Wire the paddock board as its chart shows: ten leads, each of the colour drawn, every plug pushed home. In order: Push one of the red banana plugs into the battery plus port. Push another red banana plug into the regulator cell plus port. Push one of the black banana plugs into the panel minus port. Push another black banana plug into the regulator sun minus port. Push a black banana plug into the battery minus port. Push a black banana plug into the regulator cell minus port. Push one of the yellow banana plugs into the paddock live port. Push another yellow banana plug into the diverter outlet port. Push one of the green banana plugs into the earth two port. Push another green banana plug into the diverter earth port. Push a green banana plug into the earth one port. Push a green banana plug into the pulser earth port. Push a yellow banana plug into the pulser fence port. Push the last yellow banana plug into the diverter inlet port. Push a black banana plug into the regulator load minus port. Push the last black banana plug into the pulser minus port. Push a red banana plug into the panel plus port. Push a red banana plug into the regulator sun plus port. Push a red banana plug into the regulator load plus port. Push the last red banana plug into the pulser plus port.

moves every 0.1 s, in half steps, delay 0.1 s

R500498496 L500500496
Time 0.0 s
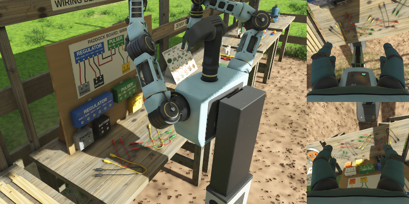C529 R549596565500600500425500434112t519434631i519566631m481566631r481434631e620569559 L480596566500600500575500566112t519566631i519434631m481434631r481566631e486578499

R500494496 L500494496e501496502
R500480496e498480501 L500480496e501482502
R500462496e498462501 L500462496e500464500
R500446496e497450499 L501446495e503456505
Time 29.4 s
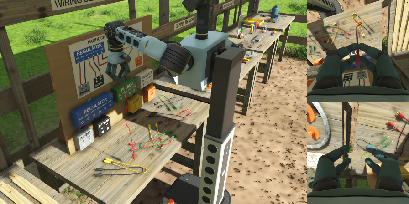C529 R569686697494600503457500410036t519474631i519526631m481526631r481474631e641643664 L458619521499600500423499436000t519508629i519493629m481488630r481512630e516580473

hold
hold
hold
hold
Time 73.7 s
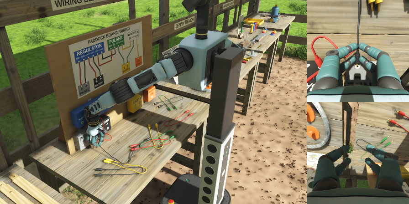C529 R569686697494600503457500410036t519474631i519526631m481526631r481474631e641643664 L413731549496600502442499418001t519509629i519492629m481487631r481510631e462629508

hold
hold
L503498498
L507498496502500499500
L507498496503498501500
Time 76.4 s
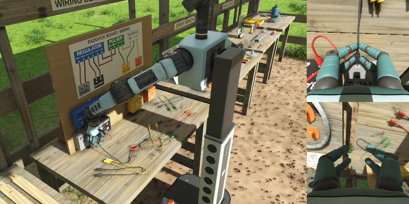C529 R569686697494600503457500410036t519474631i519526631m481526631r481474631e641643664 L413731549494600504444500417001t519509629i519492629m481488631r481511631e462629507

hold
hold
hold
L497500502t500481489i500529481m500534479r500466478
L493500504t500480488i500530479m500535477r500465476
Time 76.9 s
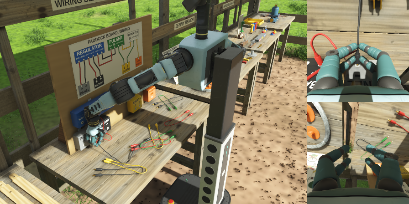C529 R569686697494600503457500410036t519474631i519526631m481526631r481474631e641643664 L412731550494600504444500417000t519509629i519492629m481488631r481511631e462629508

L491498508
L489498509
L487500510
L487500510
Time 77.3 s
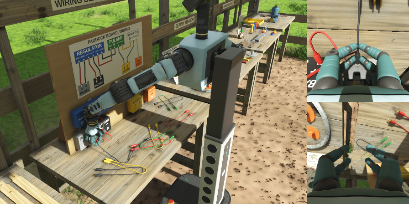C529 R569686697494600503457500410036t519474631i519526631m481526631r481474631e641643664 L411731550495600504444500417000t519509629i519492629m481488631r481510631e461630510

L484500512
L483500515
L484502512
hold
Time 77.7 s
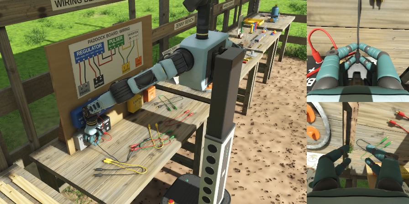C529 R569686697493600503457500410036t519474631i519526631m481526631r481474631e641643664 L410731551495600504444500417000t519509629i519492629m481488631r481510631e461631511

L489502509
hold
hold
L498500501t500481489i500529480m500534478r500466477
L506498494500500500500t500489494i500518489m500523487r500477487
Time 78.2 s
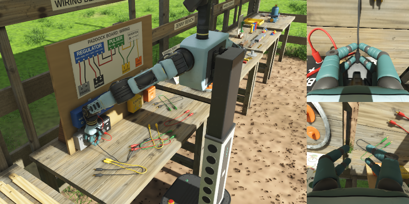C529 R569686697493600503457500410036t519474631i519526631m481526631r481474631e641643664 L410731551494600504444500417000t519509629i519492629m481488631r481511631e461631511

L508496493t500503500i500500499m500505497r500497497
L509492492t500510502i500489502m500493501r500508501
L518478483t500511502i500487502m500492500r500509500
L526464470t500509502i500488502m500492501r500509501
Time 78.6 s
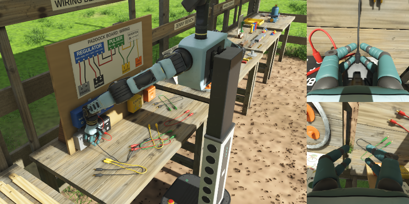C529 R568686698494600503457500410036t519474631i519526631m481526631r481474631e641643664 L411730550495600504444500417015t519517631i519485630m481483631r481516631e462629508

L537458452t500503500i500495501m500496500r500504500
L545458438m500499500r500501500
L559468427m500501500
L572476422
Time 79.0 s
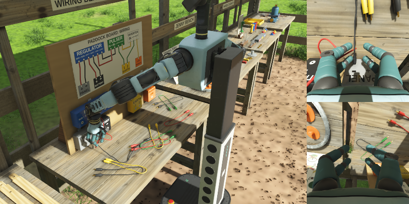C529 R569686697494600503457500410036t519474631i519526631m481526631r481474631e641643664 L418723541494600504444500417023t519520631i519480631m481480631r481520631e467623496

L580484424
L579488434
L558494456
hold
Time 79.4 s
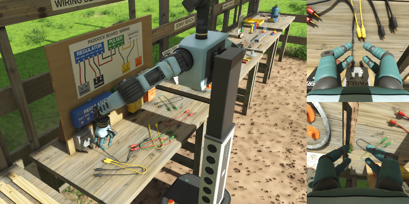C529 R569686697494600503457500410036t519474631i519526631m481526631r481474631e641643664 L431720530494600504444500417023t519520631i519480631m481481631r481520631e475616485

L510500494
hold
hold
L513482490500508500500t500506500i500494500m500493500r500506500
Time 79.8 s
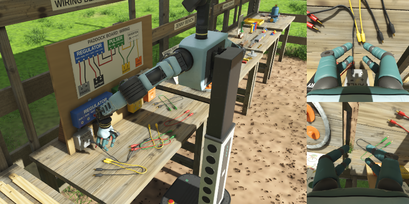C529 R569686697494600503457500410036t519474631i519526631m481526631r481474631e641643664 L432720529495600504443500418024t519520631i519480631m481480631r481520631e475616485

L528466476500518500500
L552460455498534501500
L578468439497548499500
L601480447496564498500e564458455
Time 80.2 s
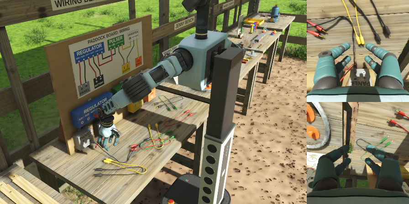C529 R569686697494600503457500410036t519474631i519526631m481526631r481474631e641643664 L440715523495600504430499428035t519525631i519474631m481474631r481526631e482610479

L614490469498574497500e557466466
L613500509498582497500
L603508548498586497500
L589512579496588498500
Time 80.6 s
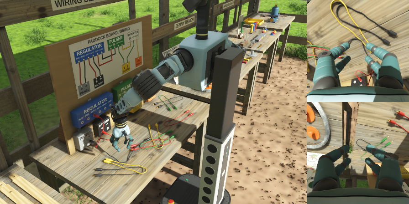C529 R569686697494600503457500410036t519474631i519526631m481526631r481474631e641644664 L460715524498600504404499474035t519526631i519474631m481474631r481526631e489606475

L579514597496590498500
L573514606497588499500
L569514612497588499500
L569514620498584501500
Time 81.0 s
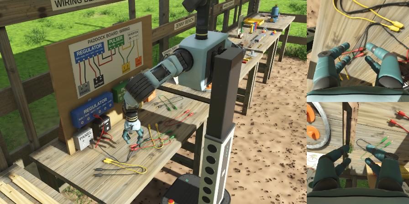C529 R569686697494600503457500410036t519474631i519526631m481526631r481474631e641644664 L471717540500600502402500520035t519526631i519474631m481474631r481526631e480613481

L567516623498580501500e425574585
L559522618498568501500e430576598
L546528605498556501500
L531542572500538500500
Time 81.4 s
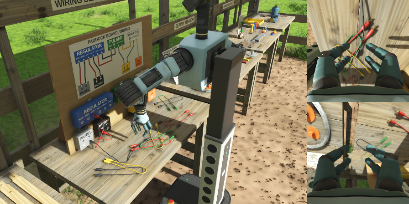C529 R569686697494600503457500410036t519474631i519526631m481526631r481474631e641643664 L481721560500600500419500559035t519526631i519474631m481474631r481526631e468627496

L516548539500524500500
L507538512
hold
hold
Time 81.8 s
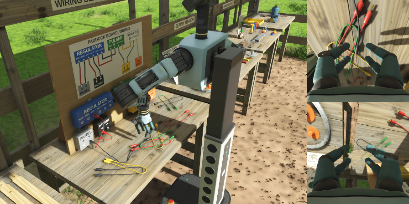C529 R569686697494600503457500410036t519474631i519526631m481526631r481474631e641643664 L483727566500600500426500568035t519526631i519474631m481474631r481526631e465632503

hold
hold
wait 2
L503514501501506502500t500496500i500506500m500505500r500495500
L502532503501514502500
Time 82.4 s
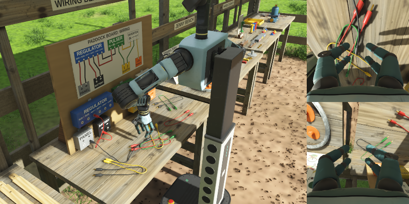C529 R569686698494600503457500410036t519474631i519526631m481526631r481474631e641643664 L483728566500600500427500568034t519525631i519475631m481474631r481525631e465632503

L502546503500518500500t500496500i500506500m500505500r500495500
L499550503500520500500t500499500i500502499m500501499r500498499
L498544501t500493499i500511497m500511497r500489497
L500536500t500498500i500501500m500502500r500498500
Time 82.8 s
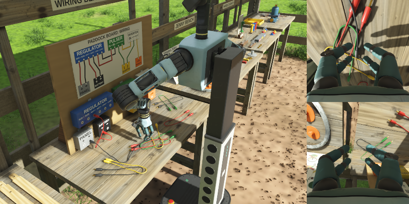C529 R569686698494600503457500410036t519474631i519526631m481526631r481474631e641643664 L483735567500600500434500575025t519521631i519480631m481479631r481521631e465636507

L501526497t500492497i500513495m500513496r500487496
L502518499t500501500i500496501m500498501r500503501
L498508501t500502501
L496504505
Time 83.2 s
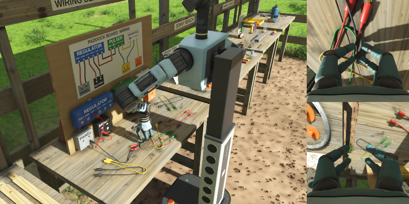C529 R569686697494600503457500410036t519474631i519526631m481526631r481474631e641643664 L483740567500600500435500576014t519516629i519486629m481486629r481514629e465638509

L490500511
L487502517m500498501
L485502518
L485504518
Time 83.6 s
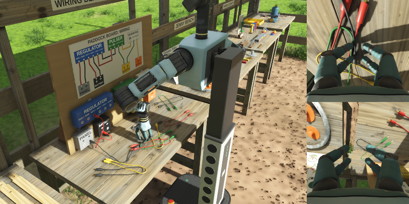C529 R569686698494600503457500410036t519474631i519526631m481526631r481474631e641643664 L481740569500600500435500576021t519519631i519481631m481481631r481519631e465639511

L486506515
L488508514
L490506511m500501500
hold
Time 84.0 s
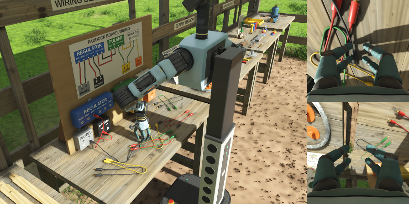C529 R569686697494600503457500410036t519474631i519526631m481526631r481474631e641643664 L479741572500600500435500576022t519519631i519481631m481478631r481519631e464639513

Lm500504500
hold
Lm500505500
hold
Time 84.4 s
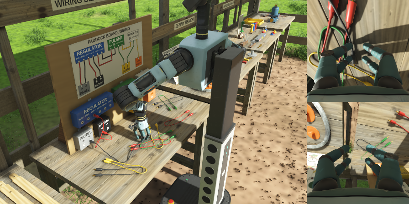C529 R569686697494600503457500410036t519474631i519526631m481526631r481474631e641643664 L478741572500600500435500576022t519519631i519481631m481478631r481519631e464640513

L503506493501498502500m500506499
L509506488501496502500
L509510488m500506499
L507512491m500505500
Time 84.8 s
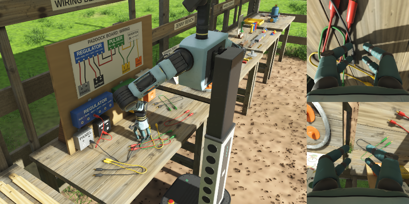C529 R569686697494600503457500410036t519474631i519526631m481526631r481474631e641643664 L479741571500600500434500575022t519519631i519481631m481481630r481519631e464640512

L502510496
L502506499m500499500
Lm500497500
Lm500496500
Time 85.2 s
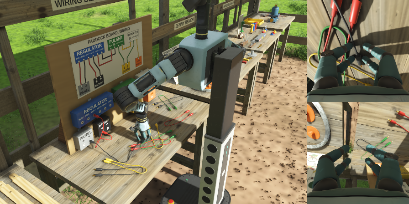C529 R569686698494600503457500410036t519474631i519526631m481526631r481474631e641643664 L480742571500600500434500575022t519519631i519481631m481484630r481519631e465640512

Lt500496500i500504500m500503500r500496500
hold
Lt500496500
Lt500496500i500504500m500504500r500496500
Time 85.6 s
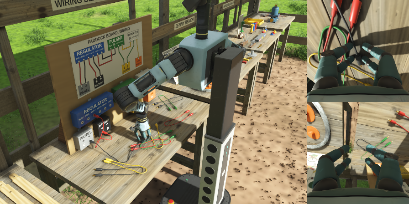C529 R569686698494600503457500410036t519474631i519526631m481526631r481474631e641643664 L480742571499600500434500575017t519516631i519483631m481485630r481516631e465640512

L501504497t500496500i500504500r500496500
Lt500496500i500504500m500504500r500498500
Lt500497500i500504500m500499500r500501500
Li500504500
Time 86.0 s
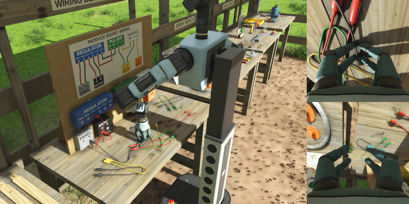C529 R569686698494600503457500410036t519474631i519526631m481526631r481474631e641643664 L480742571500600500434499575009t519511631i519486631m481487631r481515631e465640512

Lt500501500i500502500m500500501r500499500
Lt500494497i500510496m500511496r500488496
Lt500487493i500520490m500521490r500478490
Lt500483491i500525485m500528484r500472485
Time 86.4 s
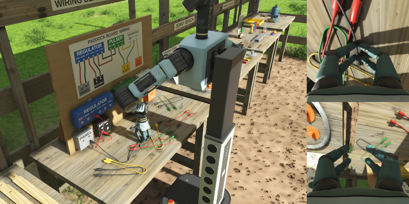C529 R569686697494600503457500410036t519474631i519526631m481526631r481474631e641643664 L480742571500600500434500575001t519508629i519490630m481488630r481514631e465640512

Li500523487
Lm500526486
L501504497
L501506497
hold
L501508497
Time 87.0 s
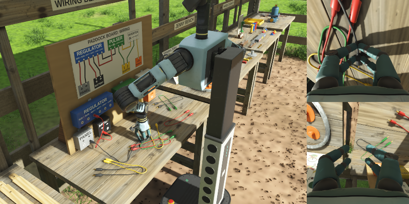C529 R569686697494600503457500410036t519474631i519526631m481526631r481474631e641643664 L480743571500600501434499575000t518507629i519491629m481489630r481513630e465640512

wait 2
L501482497500498500500
L498452497500494500500
L491414493500480500500
L486392485500464500500
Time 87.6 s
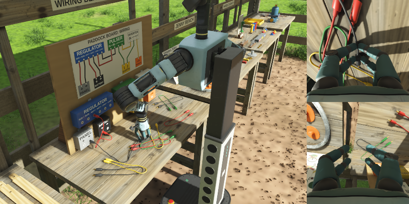C529 R569686698494600503457500410036t519474631i519526631m481526631r481474631e641643664 L479738571500600501432499573000t518507629i519491629m481489630r481513630e464637509

L476378475500446500500
L464376468500432500500
L451380461500422500500
L441390456499418498500
